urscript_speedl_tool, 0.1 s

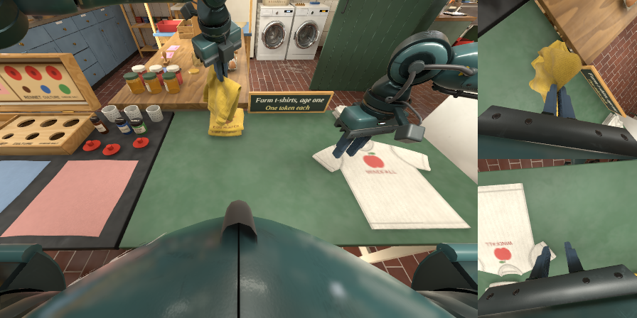R 267 296 273, -1 100 1, -98 -1 -18, 28. L -50 203 496, 1 92 39, 79 -25 56, 5. Base. Head 0 50. Camera 456, 0 77 64, 100 0 0

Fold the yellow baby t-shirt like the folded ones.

speedl(in_tool([0.000, 0.000, 0.000, 0.00, 0.00, 0.00]), a=5) # right
rq_move(189) # right
speedl(in_tool([0.028, 0.019, 0.020, -0.17, 0.16, -0.65]), a=5) # left
rq_move(255) # left
set_base([0.000, 0.000, 0.00])
set_head([0.00, 0.00])
